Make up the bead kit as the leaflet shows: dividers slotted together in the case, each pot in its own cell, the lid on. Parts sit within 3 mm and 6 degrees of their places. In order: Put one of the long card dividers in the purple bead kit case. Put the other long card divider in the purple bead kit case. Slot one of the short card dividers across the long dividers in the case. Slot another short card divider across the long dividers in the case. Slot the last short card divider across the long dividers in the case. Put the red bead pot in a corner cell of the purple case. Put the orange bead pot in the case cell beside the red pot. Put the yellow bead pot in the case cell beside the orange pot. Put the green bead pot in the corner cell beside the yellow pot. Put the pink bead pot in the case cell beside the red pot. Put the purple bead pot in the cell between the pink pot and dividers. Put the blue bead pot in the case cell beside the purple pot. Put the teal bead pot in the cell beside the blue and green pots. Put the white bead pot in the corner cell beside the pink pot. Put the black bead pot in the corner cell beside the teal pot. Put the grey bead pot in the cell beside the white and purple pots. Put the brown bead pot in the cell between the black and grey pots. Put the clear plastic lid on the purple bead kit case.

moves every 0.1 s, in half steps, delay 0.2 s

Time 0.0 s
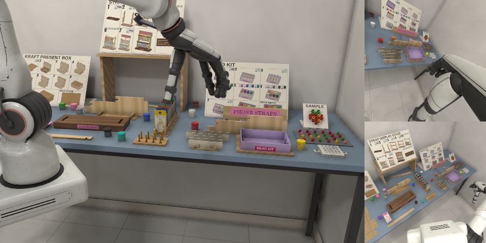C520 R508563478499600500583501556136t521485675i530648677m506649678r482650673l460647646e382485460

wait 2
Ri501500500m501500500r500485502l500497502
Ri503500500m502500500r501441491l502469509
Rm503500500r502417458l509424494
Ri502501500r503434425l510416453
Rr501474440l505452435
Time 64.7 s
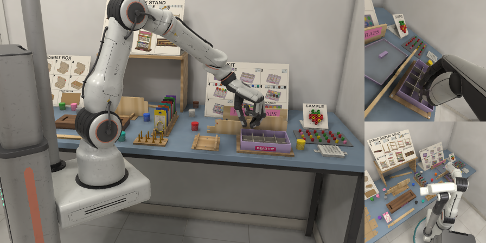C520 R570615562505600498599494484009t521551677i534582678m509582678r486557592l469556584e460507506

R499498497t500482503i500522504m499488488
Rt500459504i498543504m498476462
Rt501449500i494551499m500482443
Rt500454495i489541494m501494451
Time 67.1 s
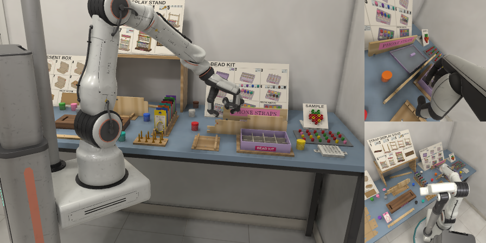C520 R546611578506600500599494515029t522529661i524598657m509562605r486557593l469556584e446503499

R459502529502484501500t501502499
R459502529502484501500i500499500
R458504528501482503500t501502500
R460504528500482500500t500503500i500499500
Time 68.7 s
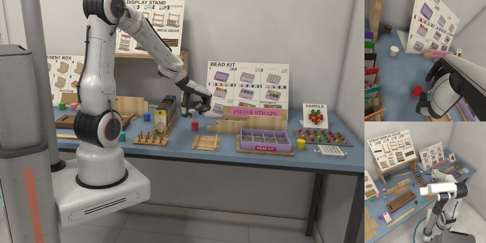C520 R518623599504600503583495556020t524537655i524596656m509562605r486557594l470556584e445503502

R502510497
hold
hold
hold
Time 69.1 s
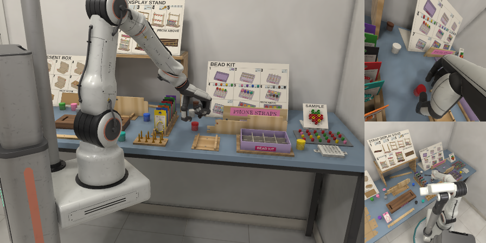C520 R518626599504600502583495556020t524537655i524596656m509562605r486557594l470556584e446504503

hold
R499504497
R501510498
R501514498
R501514498
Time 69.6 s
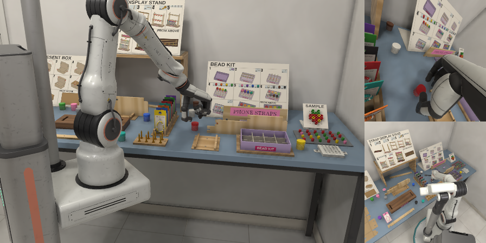C520 R518627599504600502583495556020t524537655i524596656m509562605r486557594l470556584e446504504

R499514497
R498510499
hold
hold
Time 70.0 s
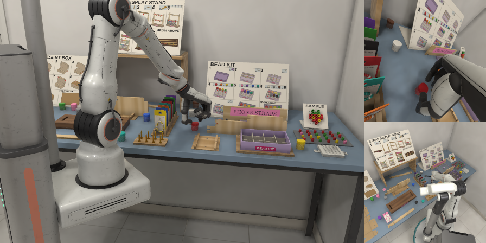C520 R518630599504600502583495556020t524537655i524596656m509562605r486557594l470556584e447504505

hold
R501498498t500505500i500496501
hold
Ri500495500
Rt501502500i501494500
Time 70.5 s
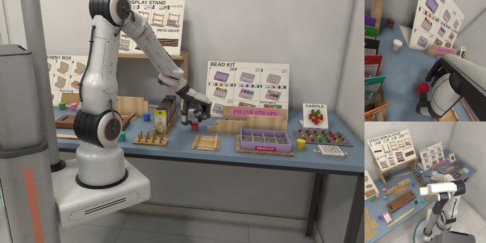C520 R518630599504600502583495556017t524540655i524594657m509562605r486557594l470556584e447504506

hold
Rt500499499i500498499r500500499
R499500497t500501498i501498497m500500496r500500496l500500497
Ri500498498
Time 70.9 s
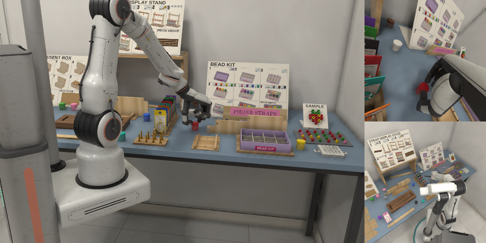C520 R518630599504600502583495556013t525541655i525590658m509561605r486557594l470556584e447504505

R499492497t500504499i500497499m500500495r500500496l501501496
R499478497m500500495r500500496l501501496
R502458497500502500500r500500496
R506440494499506502500m500500496r500501496l500501497
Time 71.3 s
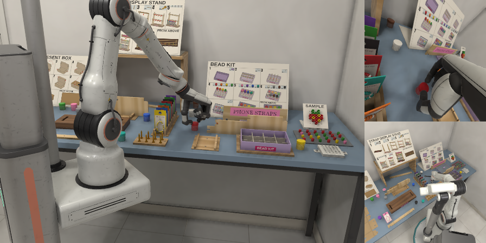C520 R518629599504600502583495556013t524541654i525589656m509562600r486557589l470557580e446504504

R521430484501512503500m500500496r499501496l500501497
R543430470498518503500m500501496l500501497
R564436459497522505500r499502498
R578446451497526505500m500501498r500502498
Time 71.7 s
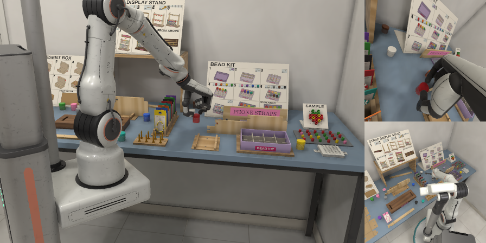C520 R521616597503600502586496550013t524542654i525589656m509562594r486558584l470558576e443503498

R586462449498526503500
R593476449498524503500
R598486449498524503500
R600496450498526503500
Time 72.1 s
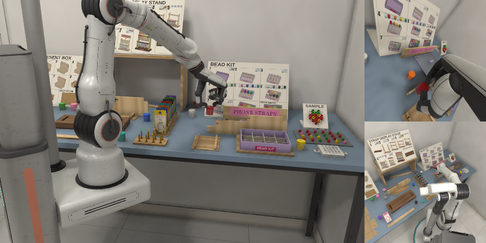C520 R538606587499600501594500534013t524542654i525589656m509563591r486559582l469558574e446503499

R597506451498526503500
R597514451497526501500
R585524460497524501500
R565538469499520502500
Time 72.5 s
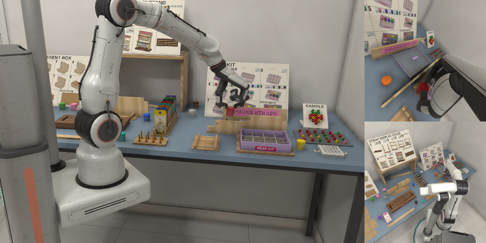C520 R560606576495600501599505515013t524542654i525589656m509563591r486559582l469558574e457506504

R540546480498514499500
R518546490499508497500
R504532498499504497500
hold
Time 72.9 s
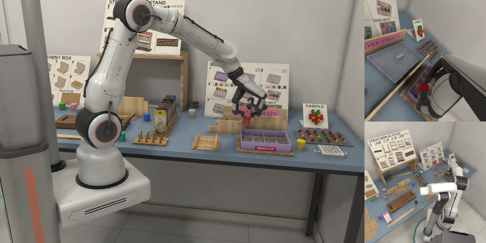C520 R572615571493600501600507502013t524542654i525589656m509563591r486559582l469558574e465509509

Rt500502500i500498500m500500502r500500501l500500501
Rm500500503r500500502l500499502
Rm500499504r500500503
R498500499t500503499i500497499l501499502
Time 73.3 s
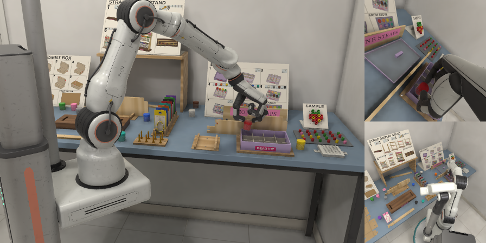C520 R572618570494600500600506501013t524542654i525589657m509563593r486559583l469558575e466510509

R498502499501504498500
R498504499499508497500
R497504501499512497500
R497508501499512497500
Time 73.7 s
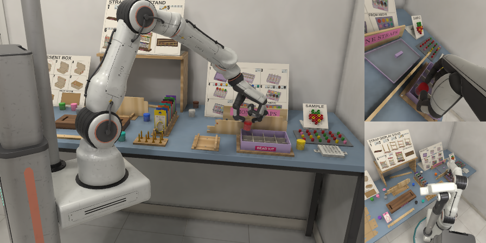C520 R572618570494600501600506499013t524542655i525589657m509562596r486559585l470557577e466510510

R498516499
R499524497
R498526499
R498524499
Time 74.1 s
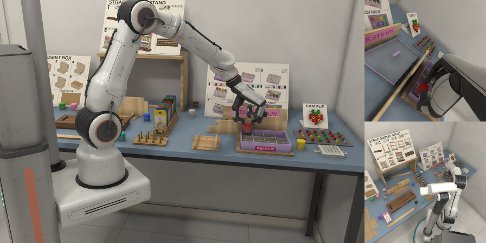C520 R572621571496600500600504493013t524542655i525589657m509562596r486559585l470557577e467511511

R498522499
R499518497
R499512497
R499506497
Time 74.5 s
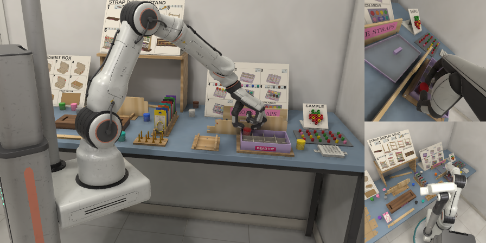C520 R572627571496600500600504493013t524542655i525589657m509562596r486559585l470557577e469512513

hold
hold
Rt500501500i500498500
Rt500500501i500499500
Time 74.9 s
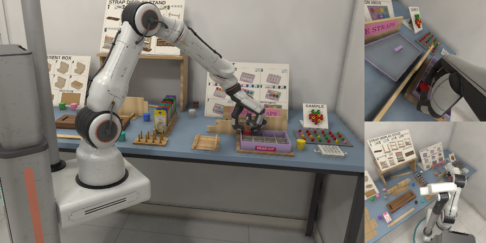C520 R572628571496600500600504493013t524542654i525589657m509562596r486559585l470557577e469512513

Rt500499500i500501500
Rt500498500i500502500
Rt500497500i500503500
Rt500497500
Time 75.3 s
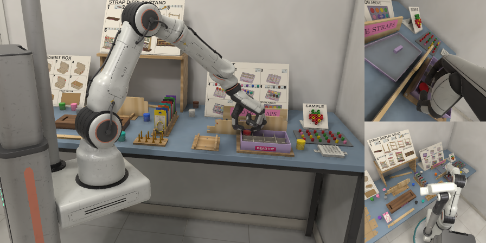C520 R572628571496600500600504493014t524541654i525590657m509562596r486559585l470557577e469512513

Rt500497500
hold
Rt500498501
hold
R498486499
R498466499
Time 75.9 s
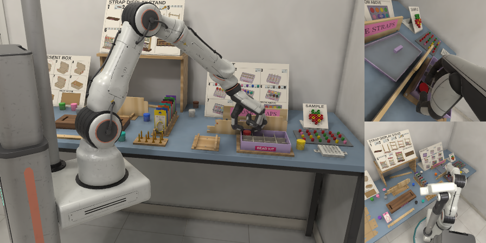C520 R572628571496600500600504493018t524538654i525592657m509562596r486559585l470557577e469512513

R490444508499500497500t500501500i500502499m500500503r500499503l500500502
R476428521499500497500t500502500i500501499m500500506l501498504
R459428541500500496500m500500507r500500503l501498504
R445440558500500496500m500500505r500500503l501499503
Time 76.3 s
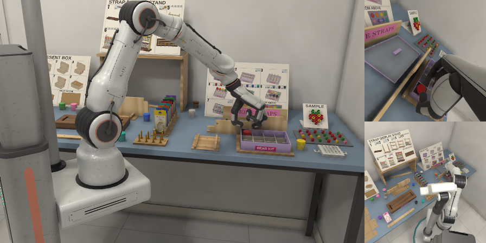C520 R571620572497600500600503493018t524538655i525593657m509562598r486559587l469557579e464510511

R437464574499500497500m500500503r499500503l500500503
R440486585499500497500m500500502r499500503
R443512587499498497500r500499502l500500502
R448528588500498496500r500499502
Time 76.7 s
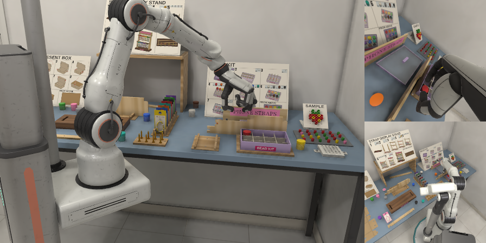C520 R559609586501600500600499493017t524539655i525593656m509562604r486558591l470555583e459509513

R455542576
R466552557502498497500
R481556533
R491550511
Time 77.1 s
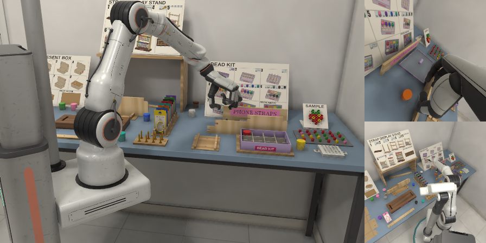C520 R549616604504600499600496493017t524539655i525593656m509562605r486557593l470555585e460513524

R498530499
R500512496
hold
hold
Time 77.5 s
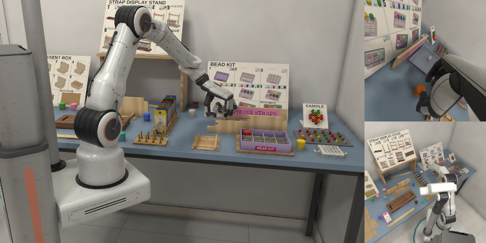C520 R547626607505600500600495494017t524539655i525593656m509562605r486557593l470555585e461515527

hold
hold
hold
R499496497
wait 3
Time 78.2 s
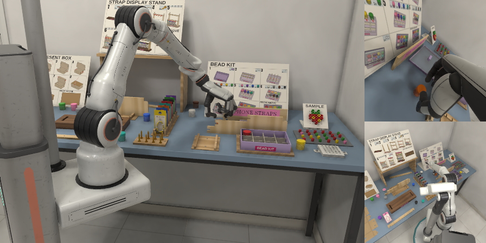C520 R547626607505600500600495494017t524539655i525593656m509562605r486557593l470555585e461515526

R500504496t500498500i500502500
R500508496
R499514497
R499514497i499501500
R498512496
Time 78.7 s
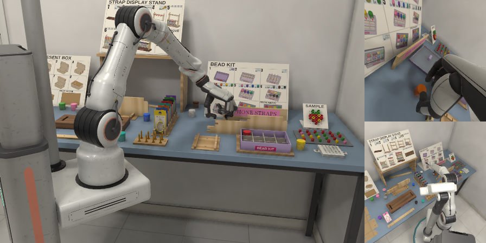C520 R548627607505600500600495494020t524538655i525595656m509562605r486557593l470555585e462515527

R499508497
hold
R499500497
hold
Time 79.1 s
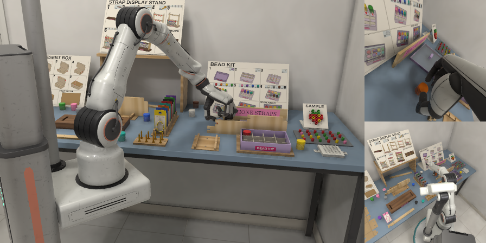C520 R548630607505600500600495494020t524537655i524596656m509562605r486557593l470555585e462516528

hold
Rt500503500i500497500
Rt500506500i500495500
hold
Ri500495500
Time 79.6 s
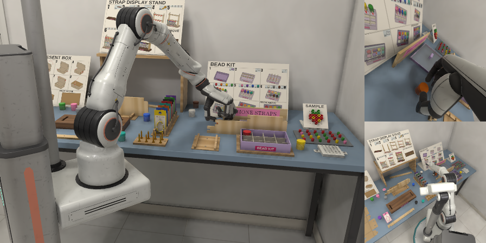C520 R547630607505600500600495494016t524540655i524593657m509562605r486557593l470555585e462516528

Ri500495500
Rt500496500i500499500
Rt500500499i500498499m500500499r500500499l501501499
Rt501502498i501497498m500500495r500500496l501501496
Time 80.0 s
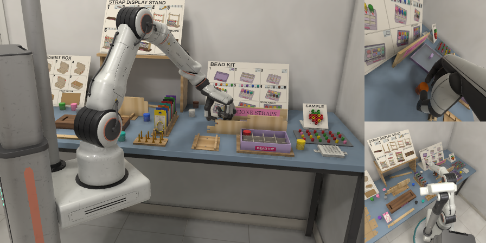C520 R547630607505600500600495494013t524542655i525590657m509562605r486557593l470555585e462516528

Rt501504498i501495498r500500496
Rm500500495r500500496l501501496
R499496497t500504499m500500496r500500496l501501496
R499486497m500500496r500501496
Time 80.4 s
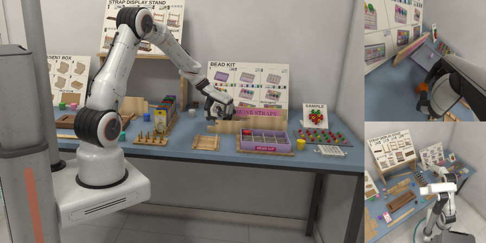C520 R547630607505600500600495494013t525541654i525589656m509562600r486557589l470556580e462516528

R499472497m500500496r500501496l500501497
R502452497m500500496r500501496l500501497
R505436491
R515426471500502500500m500501497r500502498l500501498
